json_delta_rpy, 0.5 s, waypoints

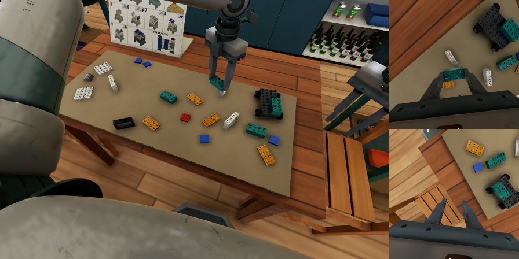R 503 -316 114, 0 0 -100, 71 71 0, 50. L 612 62 97, 0 1 -100, -57 -82 -1, 62. Base. Camera 123 18 514, 52 15 -84, 27 -96 0

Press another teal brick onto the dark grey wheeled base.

{"right": {"position": {"x": -0.1, "y": 0.1, "z": -0.4}}, "left": {"position": {"x": -25.5, "y": -164.6, "z": -6.8}, "rotation": {"roll": -0.6, "pitch": 0.1, "yaw": -43.2}, "grip": 0.41}}
